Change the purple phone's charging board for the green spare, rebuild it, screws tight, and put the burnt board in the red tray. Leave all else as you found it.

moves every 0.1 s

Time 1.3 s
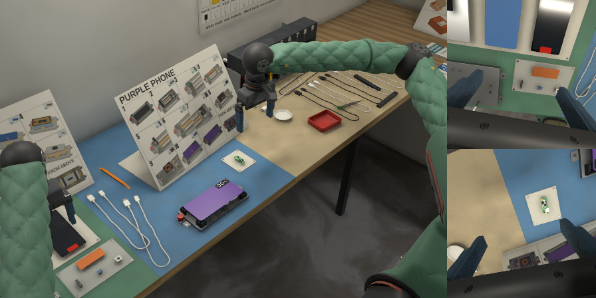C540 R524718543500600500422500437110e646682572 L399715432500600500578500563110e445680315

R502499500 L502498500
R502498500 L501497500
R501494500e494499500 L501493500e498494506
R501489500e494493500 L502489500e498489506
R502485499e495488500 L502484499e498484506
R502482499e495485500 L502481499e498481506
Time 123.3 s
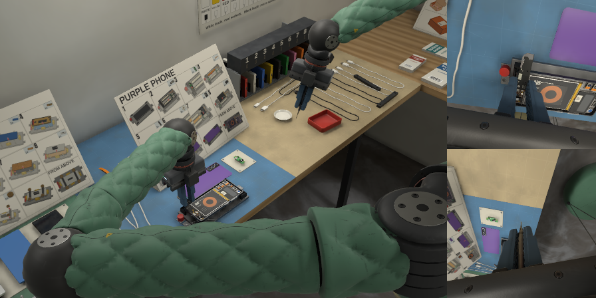C540 R555700537478597488589515458008e684601567 L475738479506600494576500565014e439655363

L490500502500500500497
L488500502500500500497e500499507
L487500502500500501497
L487500502500500501497
L488500502
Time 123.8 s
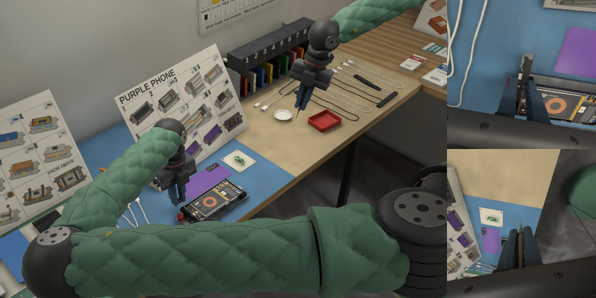C540 R555700537478597488589515458008e684601567 L469738480506600493576500565014e438654364

L488501502500500500497
L488503501500500500497
L491506500500500500497
L493507499500500500497
L495508498500500500497
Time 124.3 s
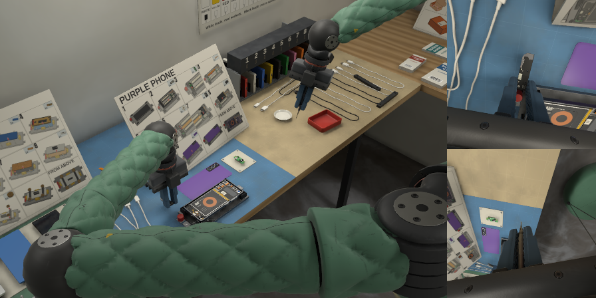C540 R555700537478597488589515458008e684601567 L463742481506600493576500565014e439655363

L496509498
L497509498500500501497
L497508498500500501497
L498505498
L500501499500500500497
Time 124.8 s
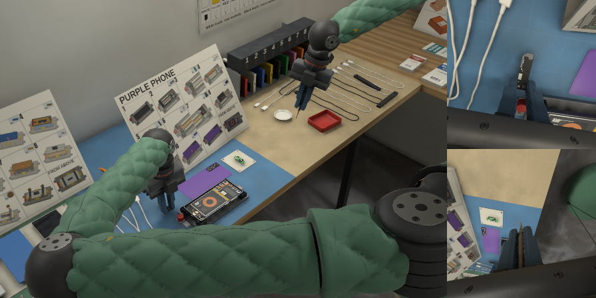C540 R555700537478597488589515458008e684601567 L461746480505600493576500565014e439657363

L501499500501500500497
L501498500500500500497
L501498498500500499500
L500497495500500496500
L499497492500500493500
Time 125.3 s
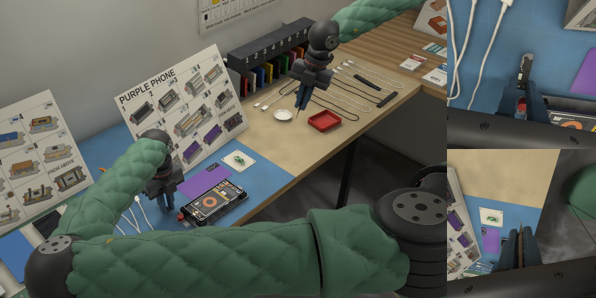C540 R555700537478597488589515458008e684601567 L461746479509599493576497565014e439657362

L498496490500500491500
L498496490500501490500e500501496
L498496493499501488497
L498495496499501486497
L498495498498502485497
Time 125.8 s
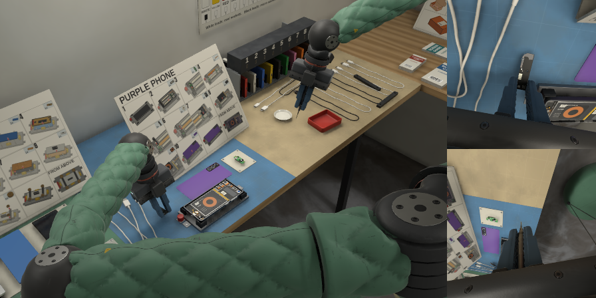C540 R555700537478597488589515458008e684601567 L460744476530595492575482564014e439658358

L497494499498502486497
L499495500499502487497
L500496499499502490497
L500496499500501495497
hold
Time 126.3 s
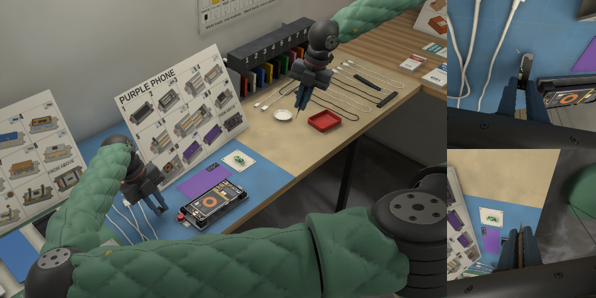C540 R555700537478597488589515458008e684601567 L458743476545589489573471562014e439661359

hold
hold
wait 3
L501499499
L501500500
hold
